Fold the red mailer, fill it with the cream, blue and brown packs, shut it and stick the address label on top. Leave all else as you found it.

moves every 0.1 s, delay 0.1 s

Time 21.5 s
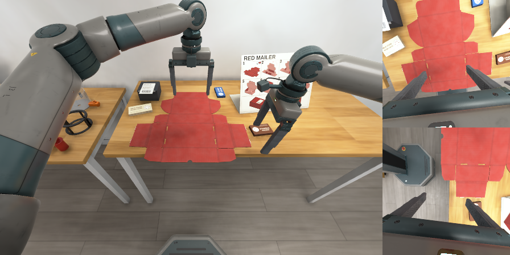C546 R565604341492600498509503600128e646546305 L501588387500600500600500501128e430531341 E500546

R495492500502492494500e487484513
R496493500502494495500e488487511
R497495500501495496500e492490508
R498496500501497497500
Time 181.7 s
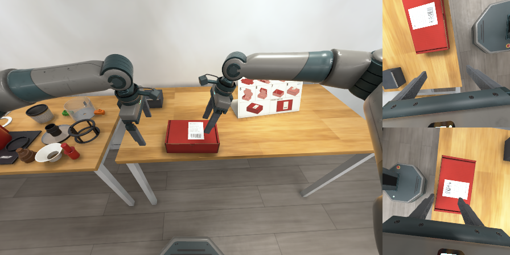C546 R522612363474596501498499600103e618538329 L455610355501599517501517401128e374550318 E500546

R557484463499499500525e552493461
R557485462
R554486464
R538490473
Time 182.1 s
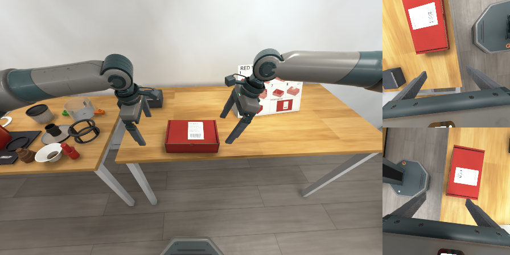C546 R540607352473596500498499600128e635536315 L455610355501599517501517401128e374549318 E500546

R521495485
hold
hold
hold
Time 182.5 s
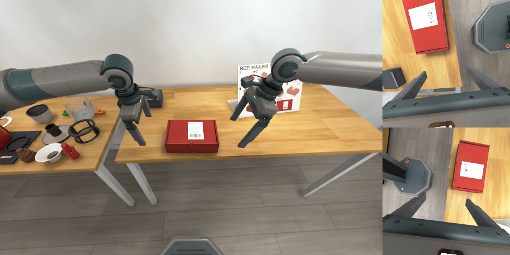C546 R546605348473596500498500600128e640536311 L455610356500599517501517401128e374549319 E500546

hold
hold
hold
hold
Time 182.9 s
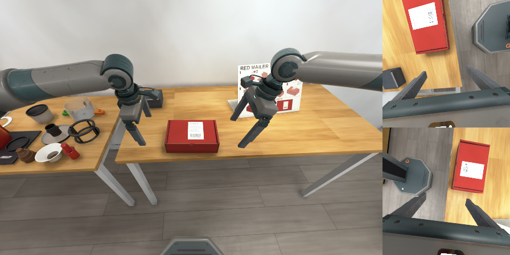C546 R546605348474596499498500600128e640536311 L455610356500599517501517401128e374549319 E500546

hold
hold
hold
hold
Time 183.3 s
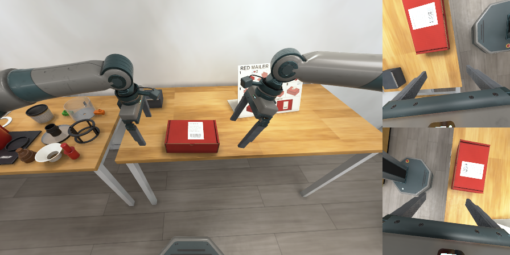C546 R546605348474596499498500600128e640536311 L455610356500599517501517401128e374549319 E500546

hold
hold
hold
hold
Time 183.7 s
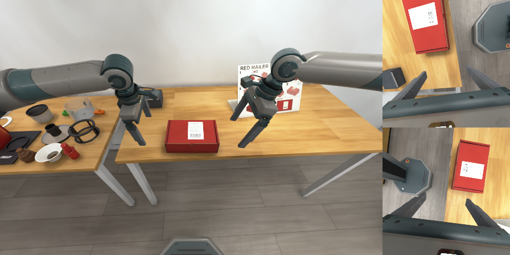C546 R546605348474596499498500600128e640536311 L455610356500599517501517401128e374549319 E500546

done
